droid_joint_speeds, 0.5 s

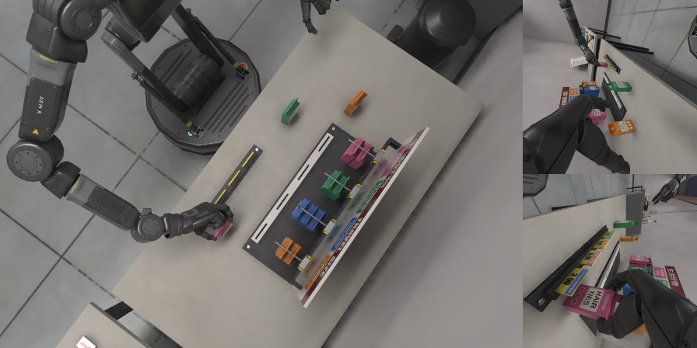R joints 16 63 -39 76 136 -37 -150, 478 -401 90, 74 1 -67, -1 100 0, 51, tips 15 13 124, 24 79 125, 6 79 125, -10 41 62, -21 39 56. L joints 6 81 -36 130 67 -20 -60, 358 241 202, 66 0 -75, 0 100 0, 96, tips 15 12 123, 24 -106 124, 7 -107 125, -10 -40 65, -21 -39 59. Torso joints 393. Base. Camera 572 -341 1302, -8 11 -99, 80 60 0

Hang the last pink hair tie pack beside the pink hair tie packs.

[0.18, 0.08, -0.19, 0.37, -0.30, 0.25, 0.50, 0.63, 0.000, 0.000, 0.000, 0.000, 0.000, 0.000, 0.000, 0.000, 0.000, 0.000, 0.001, -0.006, -0.002, 0.002, -0.007, 0.00, 0.00, 0.00, 0.00, 0.00, 0.00, 0.00, 0.00, 0.000, 0.000, 0.000, 0.000, 0.000, 0.000, 0.000, 0.000, 0.000, 0.000, 0.000, 0.000, 0.000, 0.000, 0.000, 0.000, 0.000, 0.000, 0.000]
